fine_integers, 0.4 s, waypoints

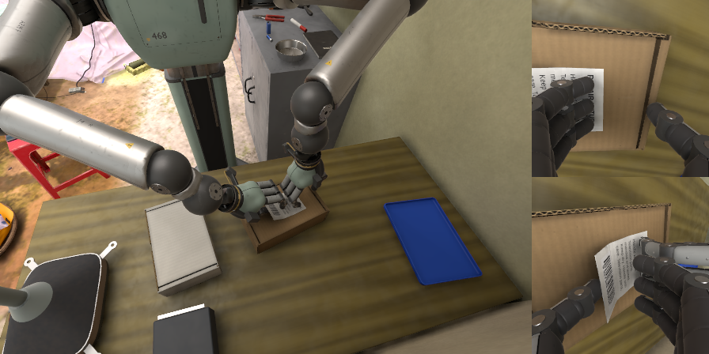R 533 140 110, -16 65 -74, -18 72 67, 28, tips 0 -25 145, 23 21 146, 0 21 147, -23 21 146. L 507 246 90, 1 11 -99, -23 97 10, 51, tips 0 35 145, 23 -33 147, 0 -34 147, -23 -34 147. Base. Camera 814 39 674, -54 16 -82, 25 97 2
53269,13966,11009,3445,-28384,-10864,2802,0,-2474,14463,2303,2081,14649,0,2098,14656,-2303,2070,14633,50692,24650,9034,-3549,30926,1663,5117,0,3513,14519,2303,-3349,14679,0,-3374,14681,-2303,-3389,14689,0,0,0

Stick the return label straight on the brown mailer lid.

53441,13652,11048,3439,-28383,-10854,2756,0,-2375,14466,2303,2052,14656,0,2191,14625,-2303,2023,14595,50519,24995,8246,-3570,30987,2011,5224,0,3521,14498,2303,-3514,14772,0,-3482,14679,-2303,-3391,14784,2,12,-1
